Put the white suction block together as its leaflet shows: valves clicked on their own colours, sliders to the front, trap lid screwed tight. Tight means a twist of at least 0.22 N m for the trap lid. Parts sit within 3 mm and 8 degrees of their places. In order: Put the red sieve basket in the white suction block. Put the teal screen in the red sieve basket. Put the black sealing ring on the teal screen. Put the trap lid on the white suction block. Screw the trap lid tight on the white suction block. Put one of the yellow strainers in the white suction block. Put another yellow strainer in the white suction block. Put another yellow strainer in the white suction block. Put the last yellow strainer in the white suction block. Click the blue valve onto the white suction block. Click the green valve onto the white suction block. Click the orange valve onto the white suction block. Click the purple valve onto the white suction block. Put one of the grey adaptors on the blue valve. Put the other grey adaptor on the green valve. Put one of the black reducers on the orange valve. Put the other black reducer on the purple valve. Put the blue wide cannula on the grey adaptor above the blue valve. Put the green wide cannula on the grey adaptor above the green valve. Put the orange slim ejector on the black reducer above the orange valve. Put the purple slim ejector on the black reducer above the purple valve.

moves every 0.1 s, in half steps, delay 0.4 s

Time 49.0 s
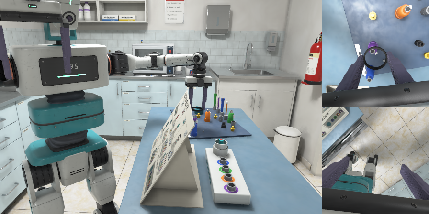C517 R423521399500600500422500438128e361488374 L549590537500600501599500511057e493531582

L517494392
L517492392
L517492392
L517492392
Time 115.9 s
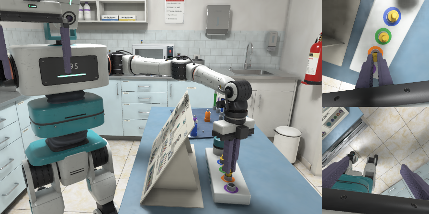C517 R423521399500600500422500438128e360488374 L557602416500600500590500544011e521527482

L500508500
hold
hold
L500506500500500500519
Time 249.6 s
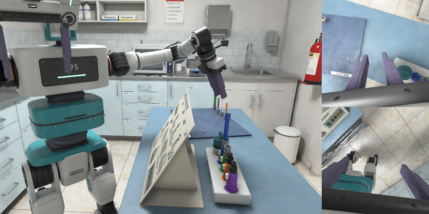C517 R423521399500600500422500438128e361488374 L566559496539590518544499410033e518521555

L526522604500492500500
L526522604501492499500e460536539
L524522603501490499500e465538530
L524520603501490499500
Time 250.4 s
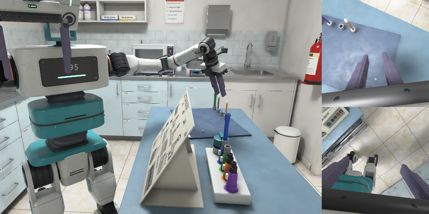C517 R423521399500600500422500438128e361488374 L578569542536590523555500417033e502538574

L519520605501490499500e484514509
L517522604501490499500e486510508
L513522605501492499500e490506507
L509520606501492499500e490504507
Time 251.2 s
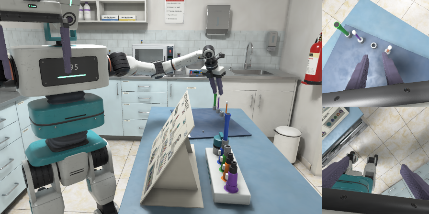C517 R423521399500600500422500438128e361488374 L585578589532590528566500425033e493543580

L505522564501494499500
L507524543
L509524527501498499500
L507514513
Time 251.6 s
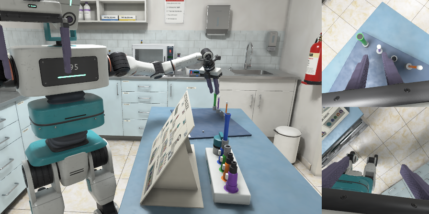C517 R423521399500600500422500438128e361488374 L585584611530590530571500429033e493542580

hold
hold
L500500500
L501504501
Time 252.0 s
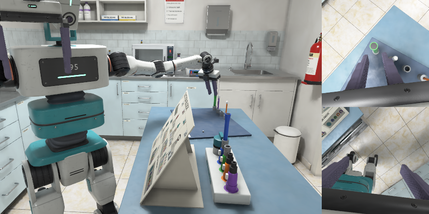C517 R423521399500600500422500438128e361488374 L586589620530590531572500431033e495541579

L507518505
L511532509
L514540512e518506487
L515542513e520504484
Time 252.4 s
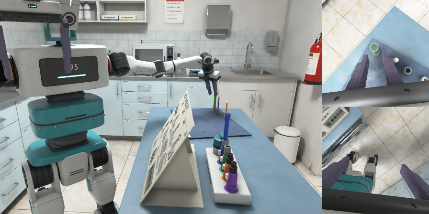C517 R423521399500600500422500438128e361488374 L586589620530590532572500431033e495541579

L514538512e520502484
L511532512
L508522509
L504514504
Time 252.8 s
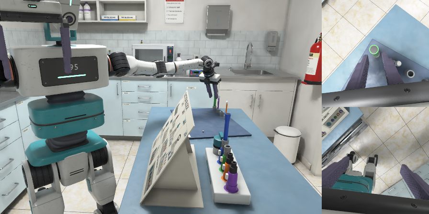C517 R423521399500600500422500438128e361488374 L589596623530590532573500431033e498542576

hold
hold
L500500500500500500467
hold
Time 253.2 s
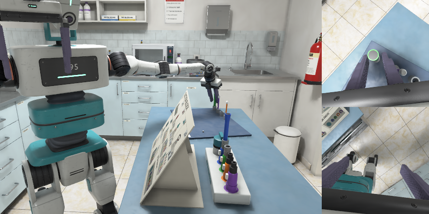C517 R423521399500600500422500438128e361488374 L591603625530590532573500431033e502542574

hold
hold
hold
hold
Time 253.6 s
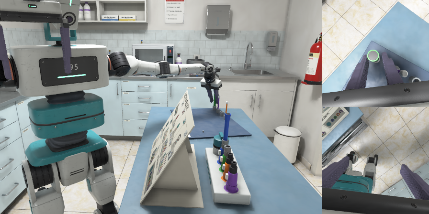C517 R423521399500600500422500438128e361488374 L591603625530590532572500431028e502542573

L500496500
L500478500
L500460500
L500454500
L500460500
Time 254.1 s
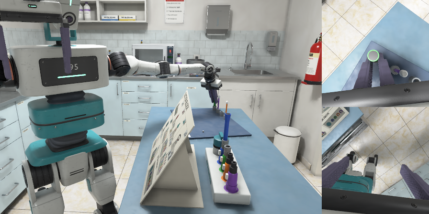C517 R423521399500600500422500438128e361488374 L591603625530590532572500431014e502541574

L500478500
hold
hold
hold
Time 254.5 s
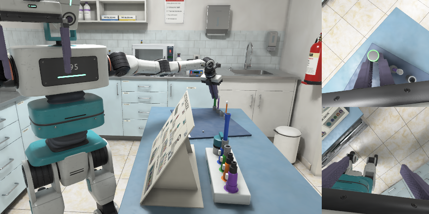C517 R423521399500600500422500438128e361488374 L591594625530590531572500431014e502538574

L500474500
L500446500
L502420496e512476492
L502404490e518474487
L504400472500502500500
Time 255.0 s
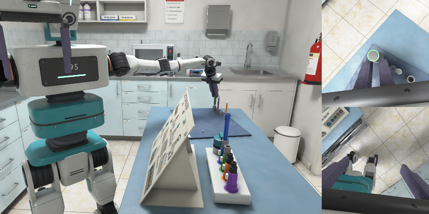C517 R423521399500600500422500438128e361488374 L591593625530590532573500431014e502537574

L508408452
L511430427503504500500
L514454406501506501500
L514474397501508501500
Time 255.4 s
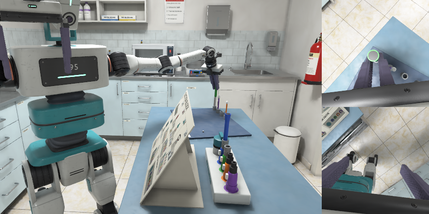C517 R423521399500600500422500438128e361488374 L591574623531590531572499431014e504532573

L514484392499508501500
L514488389497508500500
L514488389497510500500
L511490389499510501500
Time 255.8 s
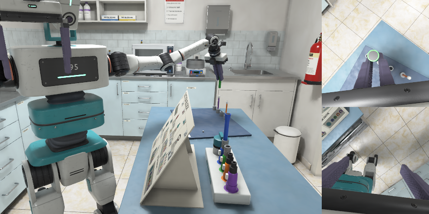C517 R423521399500600500422500438128e361488374 L594560606532590531569500428014e505531572

L509490389499508501500
L509488389499508501500
L506486391499508501500
L503486391499508501500
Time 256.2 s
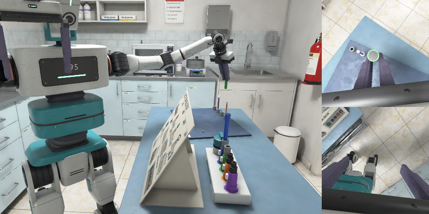C517 R423521399500600500422500438128e361488374 L597557582534589529565500424014e507529570

L499488390499508501500
L497486391500510500500
L494486391500510500500
L492486391497508500500
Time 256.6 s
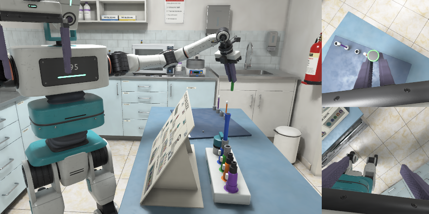C517 R423521399500600500422500438128e361488374 L599554558535590527560500420014e513526564

L489486391497508500500e523480457
L484488392500508500500e519478458
L480486393500508500500e520476451
L476486394499508501500
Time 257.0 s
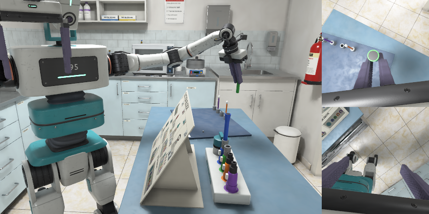C517 R423521399500600500422500438128e361488374 L598551534537590524554500416014e518523555

L473486394499510501500
L469488395500510500500
L464488397500508500500
L459486399500508500500
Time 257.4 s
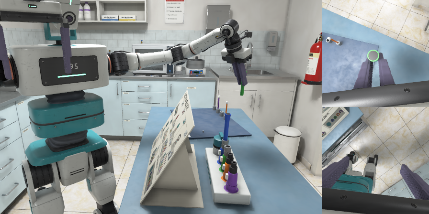C517 R423521399500600500422500438128e361488374 L594548510538590522550500413014e523518544

L454486401499508501500
L453488402499508501500e504476445
L451488403500508500500e498462445
L449486403500508500500e491452446
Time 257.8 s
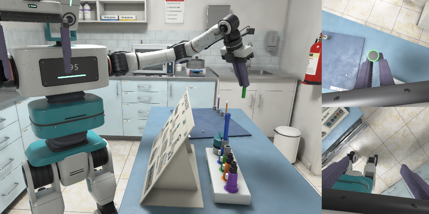C517 R423521399500600500422500438128e361488374 L587545487540590519544500410014e526515532

L447486405499508501500e487448441
L447486405499508501500e481448438
L450490405499508501500e480460434
L453502408499508499500
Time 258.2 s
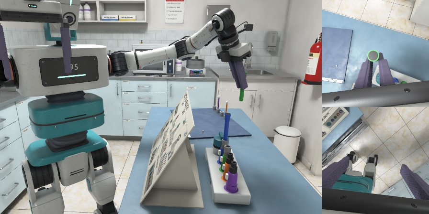C517 R423521399500600500422500438128e361488374 L577543465541590517538500408014e526507519

L455516416500508500500
L467530438500506500500
L479538460497504500500
L487542477
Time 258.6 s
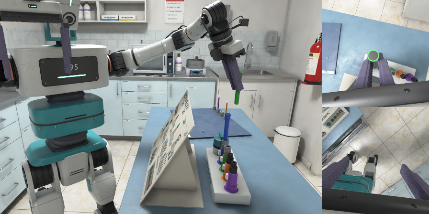C517 R422521399500600500422500438128e361488374 L565540444541590515533500406014e522499504

L492542486499502501500
L495544491
L496544493500502500500
L499544496
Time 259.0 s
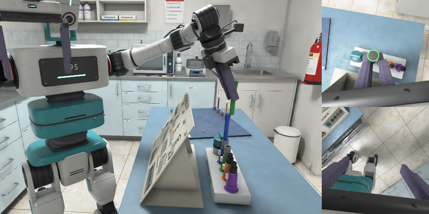C517 R423521399500600500422500438128e361488374 L559547432542590513529500404014e522501497

L500544497
L500546500
L500544500
L500540500
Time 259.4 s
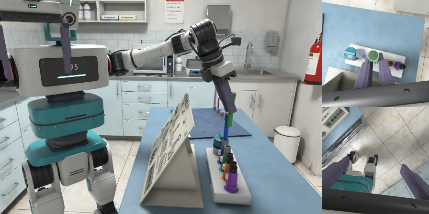C517 R423521399500600500422500438128e361488374 L558557430542590512528500404014e523505496

L500536500
L500522500
hold
hold
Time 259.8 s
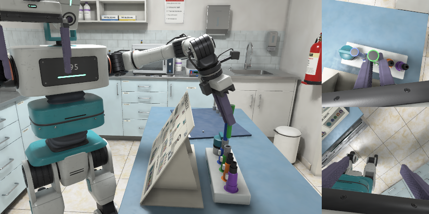C517 R423521399500600500422500438128e361488374 L558566430542590512528500404014e524509496

L500502500
L500506500
L500510500
L500508500
L500506500
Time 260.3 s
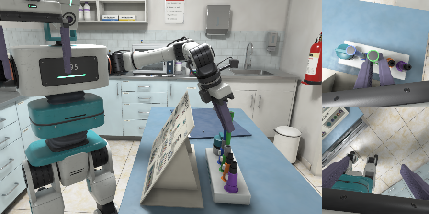C517 R423521399500600500422500438128e361488374 L558570430542590512528500404014e524510496

L500506500
L500506500
L500506500
hold
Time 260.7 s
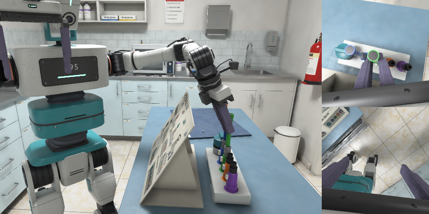C517 R423521399500600500422500438128e361488374 L558572430542590512528500404014e525511496

hold
hold
L500506500
L500512500
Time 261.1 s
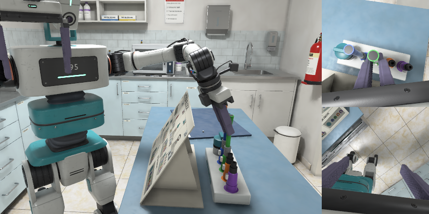C517 R423521399500600500422500438128e361488374 L558573430542590512528500404014e525511496

L499516501
L500514500
L500508500
hold
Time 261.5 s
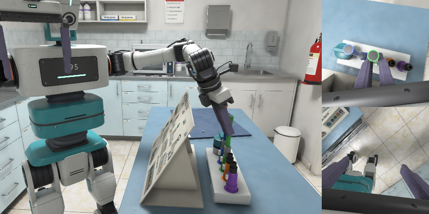C517 R423521399500600500422500438128e361488374 L558574430542590512528500404014e525512496

hold
L500504500500500500522
hold
hold
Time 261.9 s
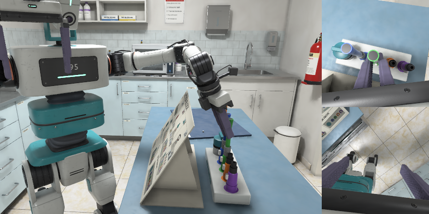C517 R422521399500600500422500438128e361488374 L558576430542590512528500404014e525513496

hold
hold
L500498500
L500494500
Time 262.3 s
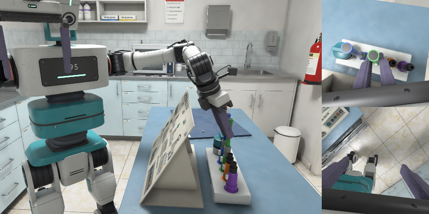C517 R423521399500600500422500438128e361488374 L558577430543590512528500404036e525513496

L493476498
L486452497
L479426498
L474410502500498500500
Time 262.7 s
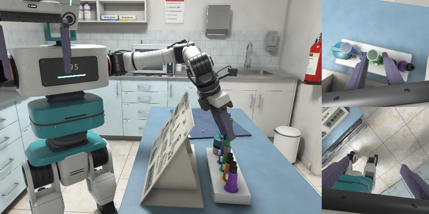C517 R423521399500600500422500438128e361488374 L558576430542590512528500404036e525513496

L474412524501492501500
L478424553501488501489e493452534
L490458580500484500500e496452564
L499494599500480500500e501470581
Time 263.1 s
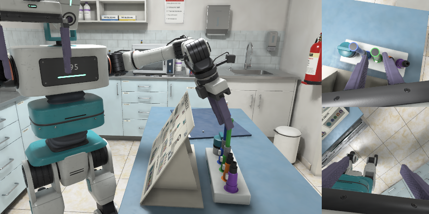C517 R423521399500600500422500438128e361488374 L553561429542590512529499404036e523507496

L510518605501478501500e505492582
L519524605501478501500e507510581
L524528603501478501500
L526528601501478501500
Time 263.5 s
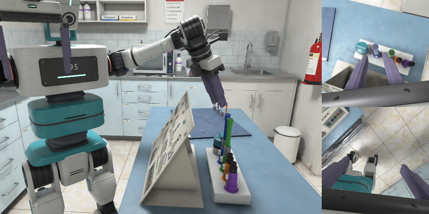C517 R422521399500600500422500438128e361488374 L550552445541590516539499408036e523498509

L530526600501478501500
L532526599503478500500
L533526598501480499500
L536526598500480500500
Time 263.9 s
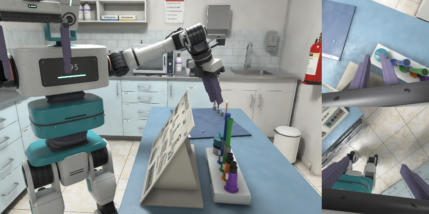C517 R423521399500600500422500438128e361488374 L555557468537590523554499416025e524503527

L539524598501478501500
L539524595503478500500
L539526595501480499500
L539526595501480499500
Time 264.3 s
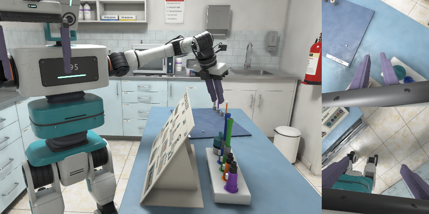C517 R423521399500600500422500438128e361488374 L562563490533590528566499425025e522512543

L540524596500480500500
L540524594500480500500
L540526594501480499500
L540526594501480499500
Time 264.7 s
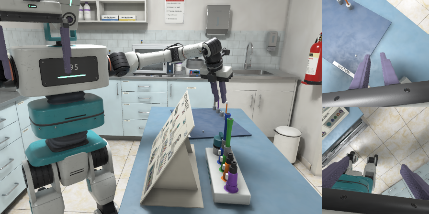C517 R423521399500600500422500438128e361488374 L571569511528590534577500437025e519521554

L540524594501478499500
L540524594501480499500
L542526595501480499500
L542524592501480499500
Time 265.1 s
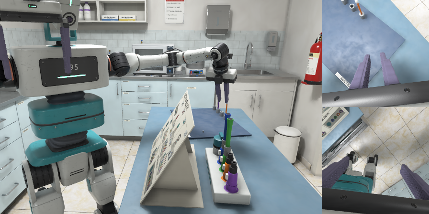C517 R423521399500600500422500438128e361488374 L579574532522590537586500450025e515527561

L542524589501480499500
L541526585500482497500
L533524571500486497500
L525524553501490499500
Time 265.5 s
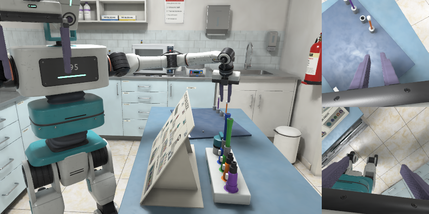C517 R423521399500600500422500438128e361488374 L588580553515590541593501464025e513529563

L517524536501494499500
L512524525
L507516513
hold
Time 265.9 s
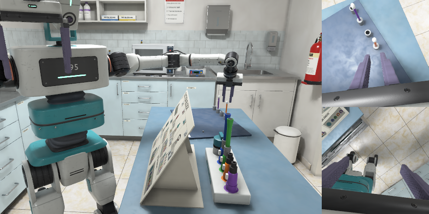C517 R423521399500600500422500438128e361488374 L595586569510590542597501475025e515527560

hold
hold
L501518507
L502534514
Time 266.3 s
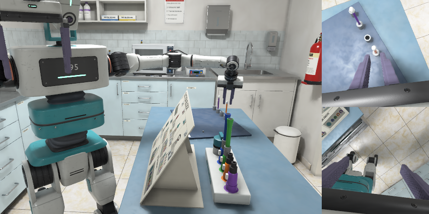C517 R423521399500600500422500438128e361488374 L596589573510590542597500476025e516527559

L505540517
L506540519
L505538517
L505532514
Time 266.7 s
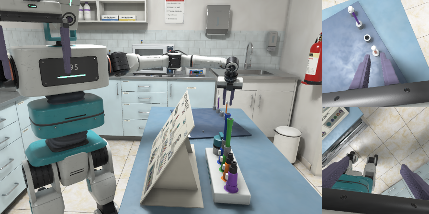C517 R423521399500600500422500438128e361488374 L596593574510590543597500476025e516527559

L502524511
L503514506
L501506501
hold
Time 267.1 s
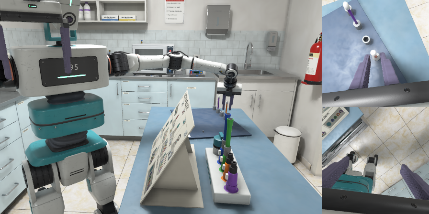C517 R423521399500600500422500438128e361488374 L598601578510590543597500476025e517528557

hold
L500500500500500500475
hold
hold
hold
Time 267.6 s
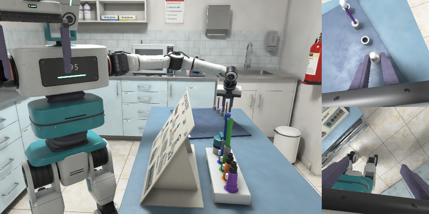C517 R423521399500600500422500438128e361488374 L598603579510590543597500476025e517528557

hold
hold
L500496500
L499478501
L499460501
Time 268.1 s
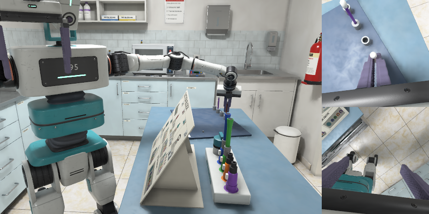C517 R423521399500600500422500438128e361488374 L598603579510590543597500476006e517528557

L500454500
L500460500
L500478500
hold
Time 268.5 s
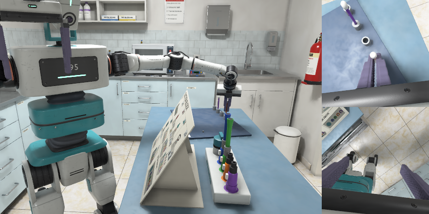C517 R423521399500600500422500438128e361488374 L598600579510590542597500476006e517528558

hold
L501486483500502500500
L500470459500506500500
L500466432500510500500
